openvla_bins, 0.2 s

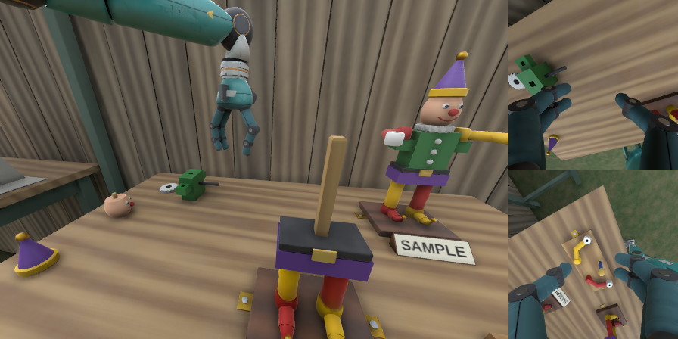R 467 63 -8, 0 92 39, -54 33 -78, 59, tips 0 -39 145, 12 38 146, -12 38 146. L -51 -57 417, -5 95 32, 81 23 -54, 61, tips 0 40 146, 12 -38 147, -12 -38 147. Base. Head 25 22. Camera 1059, 0 -93 -38

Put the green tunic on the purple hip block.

128 128 128 128 128 128 121 128 128 128 128 128 128 128 128 128 94 125 142 133 100 113 126 128 128 128 128 128 128 128 128 128 128 128 128 128 128
